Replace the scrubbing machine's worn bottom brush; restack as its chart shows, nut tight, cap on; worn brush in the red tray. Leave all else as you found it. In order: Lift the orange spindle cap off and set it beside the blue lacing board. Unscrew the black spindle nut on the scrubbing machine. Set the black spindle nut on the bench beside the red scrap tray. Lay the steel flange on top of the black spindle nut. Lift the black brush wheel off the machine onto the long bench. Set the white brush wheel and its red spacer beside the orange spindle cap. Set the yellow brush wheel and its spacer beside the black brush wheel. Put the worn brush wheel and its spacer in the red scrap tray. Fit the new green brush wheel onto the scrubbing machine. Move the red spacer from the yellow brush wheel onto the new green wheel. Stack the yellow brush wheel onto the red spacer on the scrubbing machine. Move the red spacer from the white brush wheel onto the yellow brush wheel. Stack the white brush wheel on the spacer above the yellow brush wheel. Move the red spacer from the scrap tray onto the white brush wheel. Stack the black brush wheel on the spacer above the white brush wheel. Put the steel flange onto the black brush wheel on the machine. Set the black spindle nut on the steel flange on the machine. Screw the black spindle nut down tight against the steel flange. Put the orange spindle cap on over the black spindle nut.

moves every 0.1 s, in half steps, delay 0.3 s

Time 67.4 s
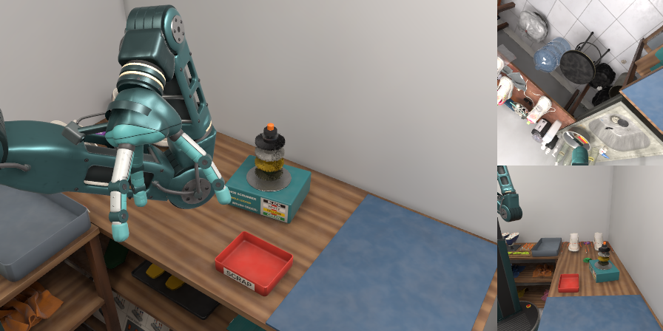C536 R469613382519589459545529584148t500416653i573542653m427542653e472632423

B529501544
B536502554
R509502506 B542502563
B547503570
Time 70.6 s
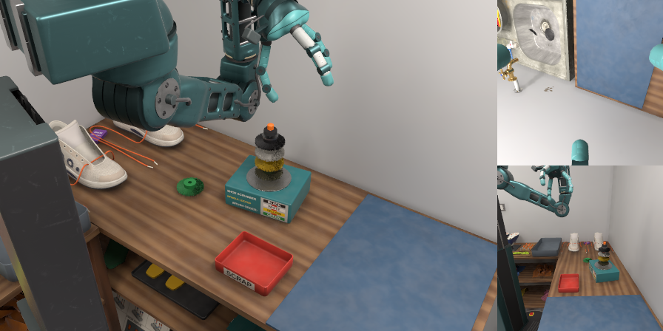C536 R527605465547584473465546582125t500429653i561535653m439535653e491630489

R536496580486464501500t500507500i490495500m510495500
R532502584487464502500t500508500i490494500m510494500
R527506587488464504500t500508500i490494500m510494500
R523512589489464505500t500508500i490494500m510494500
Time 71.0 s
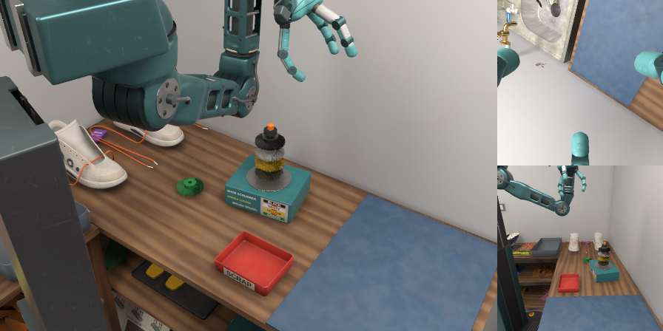C536 R536602480553581475446555564104t500436653i551529653m449529653e489629490

R519518590490464507500t500508500i490494500m510494500
R512526591492464509500t500508500i489494500m511494500
R506530592491464512500t500511500i489494500m511494500
R500536592492464513500t500512500i489493500m511493500
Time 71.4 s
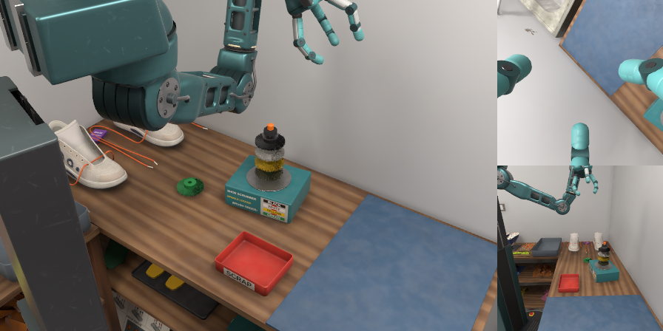C536 R542604499555581481430557543078t500446653i538522653m462522653e487627492

R493542589493466515500t500512500i495497500m505497500
R487548587495466516500t500513499i494497499m506497499
R480550584496466518500t500513499
R473554582497468520500t500504499i493496498m507496498
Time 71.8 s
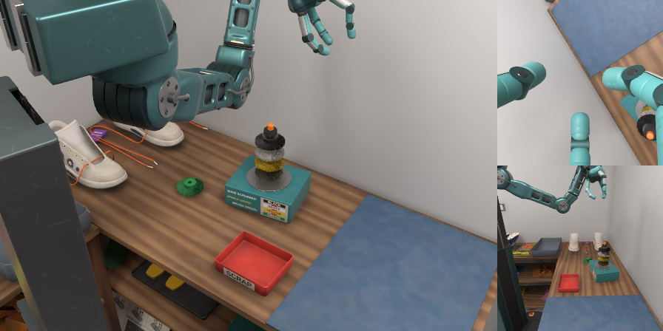C536 R544611519551585489417552519050t500460653i526515653m474515653e486626494

R466558579498470521500t500513495i479488490m521488490
R459560572498470524500t500503500i500500501m500500501
R454562569496470525500t500508498i494496497m506496497
R449564562497472527500t500497503i510506505m490506505
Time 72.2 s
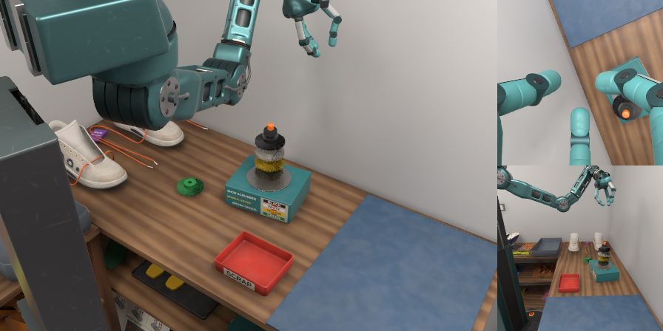C536 R539623538540591496408540496032t500472652i519511651m481511651e484624495

R441566555499476528500t500498502
R437564549497478530500i507504503m493504503
R435560543497478530500
R446548532498484524500
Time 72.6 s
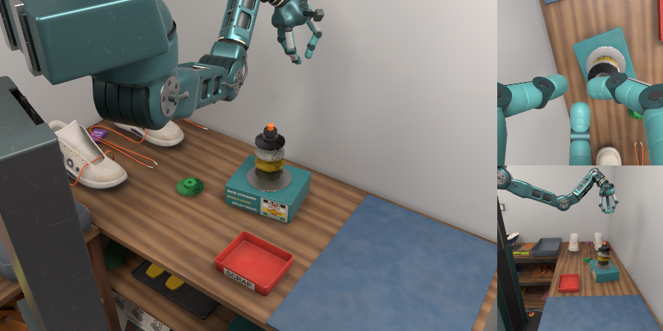C536 R530635551525597500405524478019t500479651i514508650m486508650e482623496

R461534521499488518500
R478518511
hold
hold
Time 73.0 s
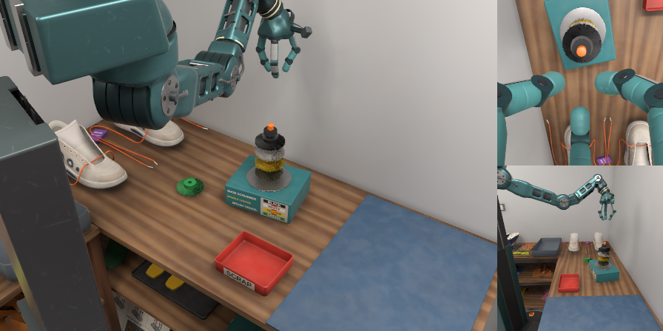C536 R515649561503600499407503463031t500476653i521512653m479512653e480621498

hold
hold
hold
R500508500e500506500
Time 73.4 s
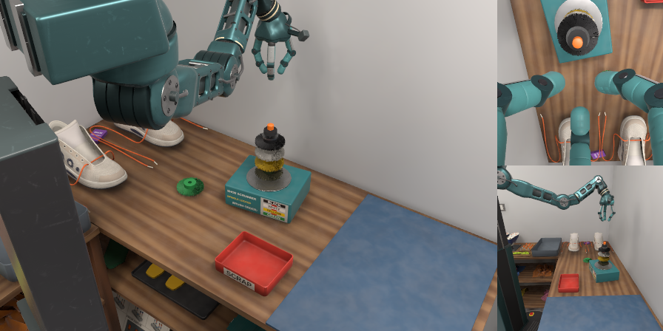C536 R513650562500600500408500461031t500476653i521512653m479512653e480621498

R500520500e500518500
R500534500e500532500
R500544500e502542499
R501548502e502544499
R501546502e502544499
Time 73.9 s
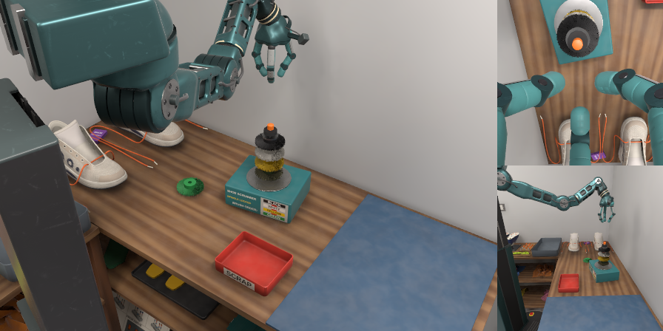C536 R514654562500600500408500461031t500476653i521512653m479512653e480623498

R500540500e502542499
R499538498e500540500
R500536500e500538500
R500540500e500540500
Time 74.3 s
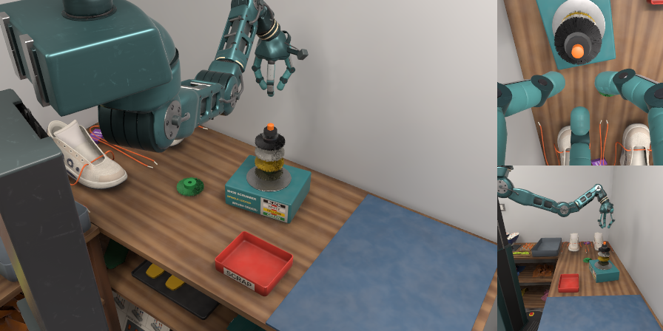C536 R514664562500600500408500461031t500476653i521512653m479512653e480632498

R500540500e502540499
R500538500e502538499
R500534500e501536502
R502538499e501540502
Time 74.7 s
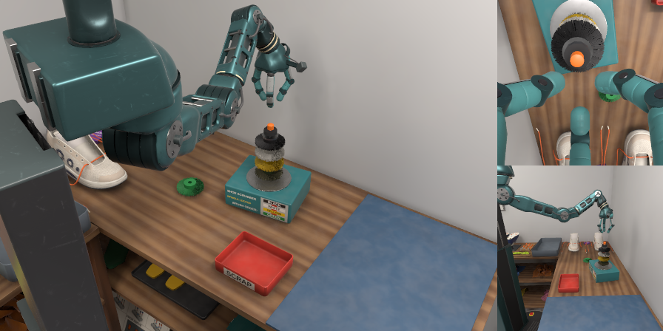C536 R514673562500600500408500461031t500476653i521512653m479512653e480641498

R502540499e501542502
R500532500e501538502
R500518500e501524502
hold
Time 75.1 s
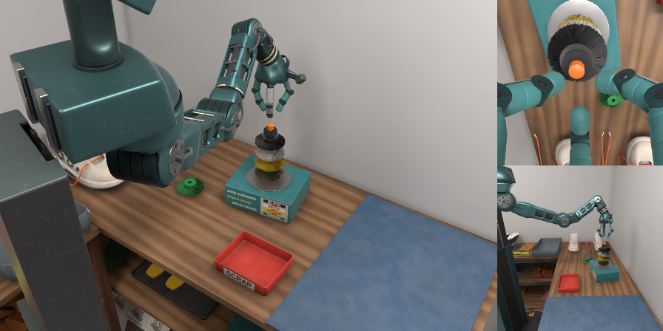C536 R514681562500600500408500461031t500476653i521512653m479512653e480650498

hold
R500522503
R501542504501500502500
R501544504
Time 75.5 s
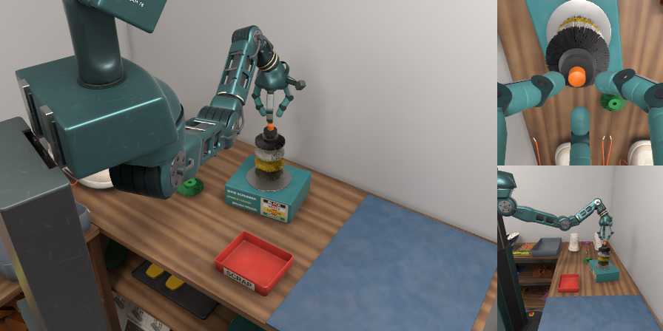C536 R514684562500600500408500461031t500476653i521512653m479512653e480655498

R502532503t500503500i497498500m503498500
R500518500t500505500i495497500m505497500
R500508500500500500500t500505500
Rt500505500i495497500m505497500
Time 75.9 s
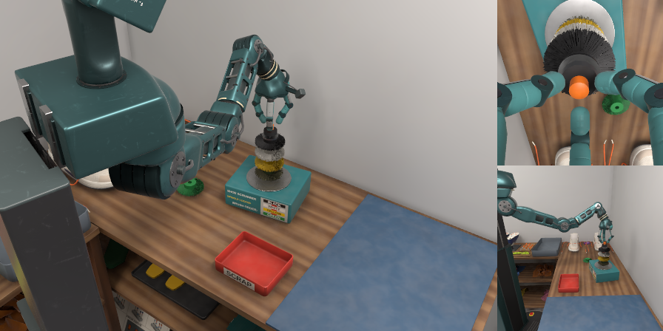C536 R514692563500600500408500461031t500476653i521512653m479512653e480657497

Rt500505500i495497500m505497500
Rt500505500i495497500m505497500
Rt500501500i495497500m500500499
Rt500510495i486492492m515491492
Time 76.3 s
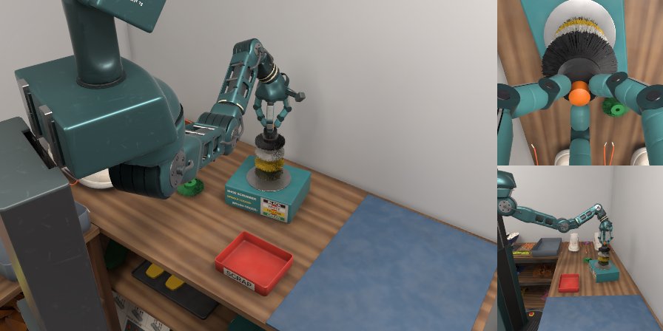C536 R514693563500600500408500461019t500482653i515509653m484509653e480658497

Rt500519489i476486482m525485482
R500500500t500521488i475485480m528484480
Rm527484481
Rt500519489i476486482
R500490500
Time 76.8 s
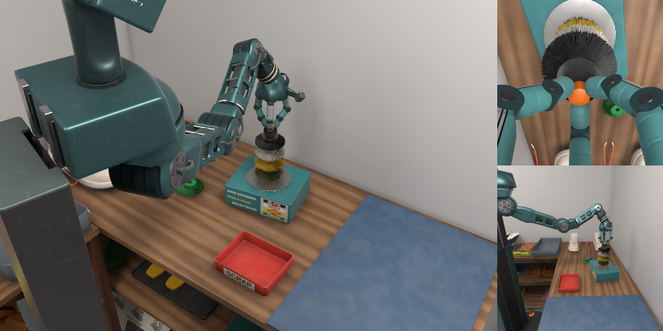C536 R514693563500600500408500461013t500485652i512507653m486508653e480658496

R500480500
R500470500t500521488i474485480m528483479
R500462500t500523486i471484477m531482476
R498472494t500522487i472485479m530482477
R499478498t500519489i476487482m527484481
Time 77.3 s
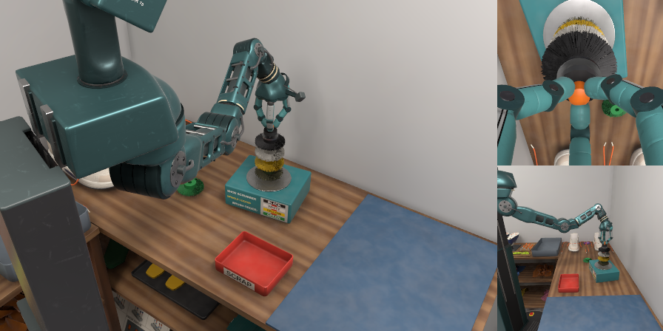C536 R514693563499600499408499461013t500486652i512507652m486508653e480658497

R501480502
R501482502m527484481
R500488500
hold
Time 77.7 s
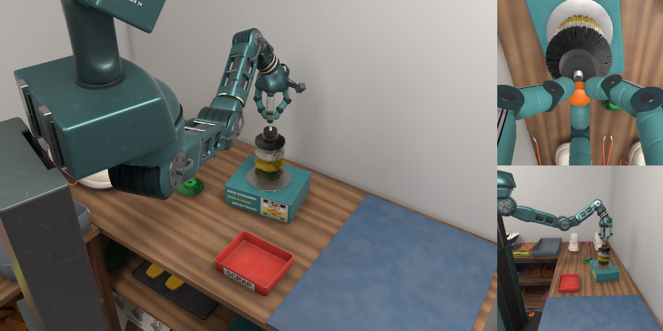C536 R514686562500600501408500461012t500486652i511507652m486508653e480655498

hold
R500500500
R503500498
R515496484
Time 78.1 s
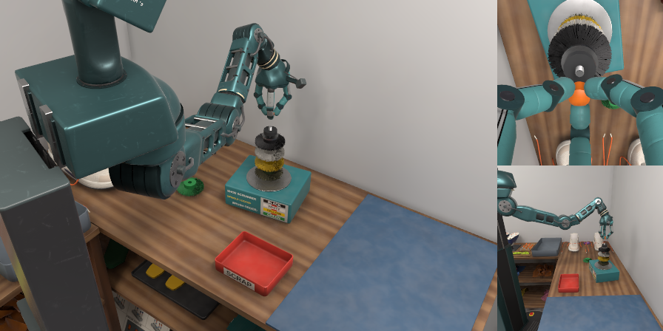C536 R514683563500600500408500461012t500486652i511507652m486508653e480653498

R532494466
R553496447500502500500
R566502431
R570522429498502501500i476487483m527484481
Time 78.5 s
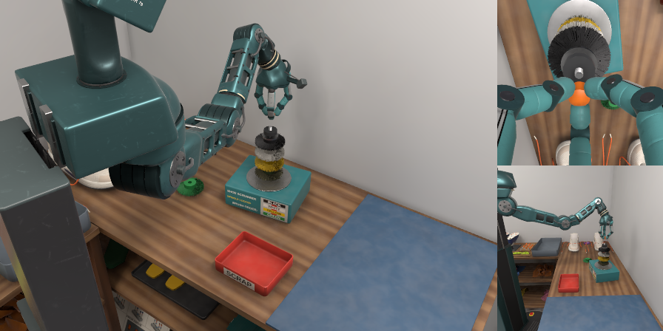C536 R514683562500600500408500461012t500486652i511507652m486508653e481654498

R564544435498502501500
R553568447500504500500
R541584458
R532594466499502498500i476487483m527484481
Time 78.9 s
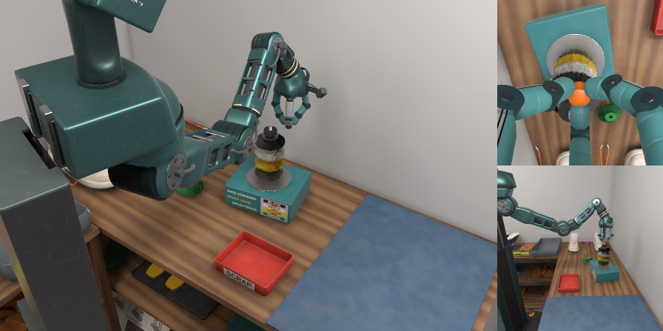C536 R528684548500600500407500462012t500486652i511507652m486508653e488663491

R529596471499504498500i476488483m527484481
R527596473i476488483m527484481
R529596471500502500500i476488483m527483481
R529598471500502500500i476488483m527483481
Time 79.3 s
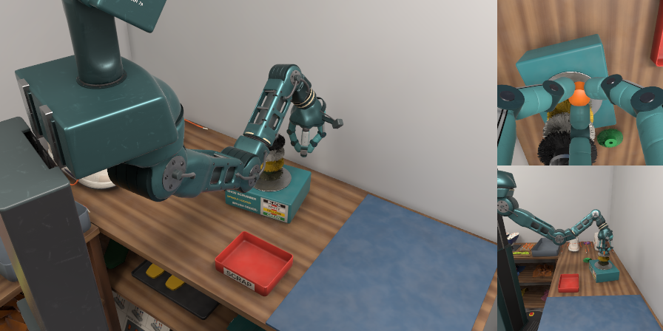C536 R537701538500600500407500464012t500486652i511507652m486508653e491675481

R529598471500504500500t499520488i474487481m528483479
R525596474t499523486i471485478m531481475
R524596475502502499500t499525484i468483474m534479471
R517592480t499526483i467483473m535479470
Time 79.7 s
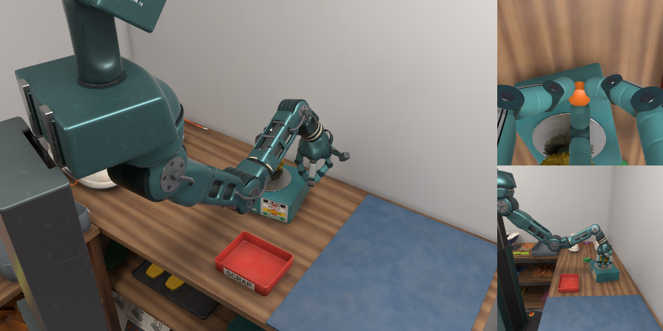C536 R543722532499600499406499466012t500486652i511507652m486508653e491683473

R512586486t499526483i467483473m535479470
R508576494t499526483i467483472m535479470
R503566498i467483473m535479470
R502548499t499526484i467483473m535479470
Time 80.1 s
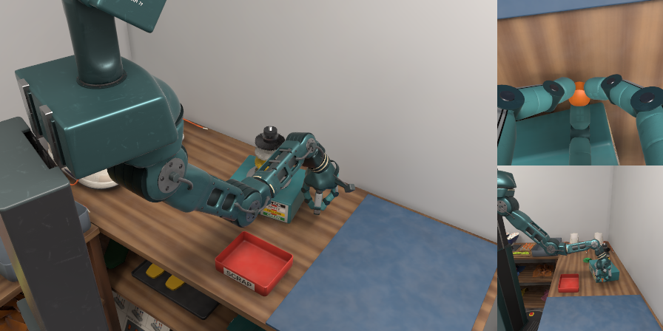C536 R548743526499600500405499468012t500486651i511507652m486508652e492687468

R500528500t499520488i474487481m528483479
R501512502t500507497i490495495m511494495
R500504500t500499500i501500500m499500500
R500500500500502500500t500499500
